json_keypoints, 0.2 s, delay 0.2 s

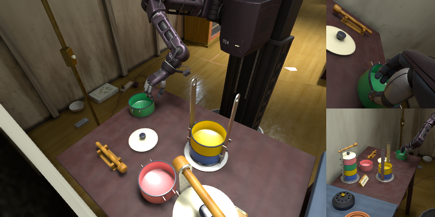R 521 -40 83, 19 -4 -98, 97 -18 19, 22, tips 12 22 105, 18 57 106, 4 56 106, -11 57 102, -23 58 91. Base. Camera 823 502 564, -39 -63 -67, -81 58 -7
{"arm": {"points": [498.3, -35.7, 200.7, 500.1, -36.5, 78.8, 541.0, -44.0, 86.9], "thumb": [12.3, 21.7, 104.5], "index": [17.8, 56.9, 105.5], "middle": [3.8, 56.4, 105.5], "ring": [-10.7, 57.0, 102.1], "little": [-23.5, 58.5, 91.3]}, "base": [0.0, 0.0, 0.000]}

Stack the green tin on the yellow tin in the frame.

{"arm": {"points": [503.7, -51.2, 196.3, 505.1, -51.9, 74.4, 546.0, -61.7, 82.5], "thumb": [12.2, 21.8, 104.5], "index": [17.9, 56.9, 106.0], "middle": [3.8, 56.6, 105.6], "ring": [-10.8, 57.5, 102.1], "little": [-23.6, 58.6, 91.4]}, "base": [0.1, 0.0, 0.000]}
